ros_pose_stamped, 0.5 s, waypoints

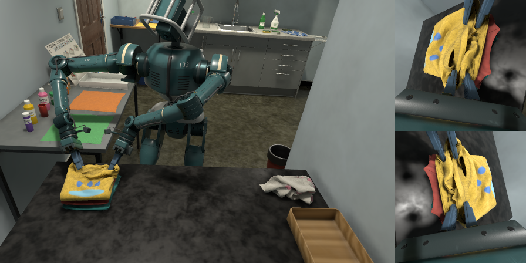R 450 -298 811, 49 52 -70, 74 17 65, 18. L 423 -171 808, 67 -24 -70, -74 -17 -65, 17. Base. Camera 1224 261 1540, -85 -9 -52, -15 99 8
right_pose: {position: {x: 0.4497, y: -0.2982, z: 0.8109}, orientation: {x: 0.517, y: 0.763, z: 0.384, w: 0.060}}
right_gripper: {position: 0.0183}
left_pose: {position: {x: 0.4227, y: -0.1711, z: 0.8076}, orientation: {x: -0.677, y: 0.625, z: -0.357, w: 0.150}}
left_gripper: {position: 0.0174}
base: {forward: 0.0000, left: 0.0000, turn_left: 0.000}

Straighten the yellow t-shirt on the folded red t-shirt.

right_pose: {position: {x: 0.4319, y: -0.3075, z: 0.8342}, orientation: {x: 0.529, y: 0.766, z: 0.363, w: 0.037}}
right_gripper: {position: 0.0245}
left_pose: {position: {x: 0.4020, y: -0.1711, z: 0.8306}, orientation: {x: -0.690, y: 0.626, z: -0.341, w: 0.122}}
left_gripper: {position: 0.0238}
base: {forward: -0.0001, left: 0.0002, turn_left: 0.000}
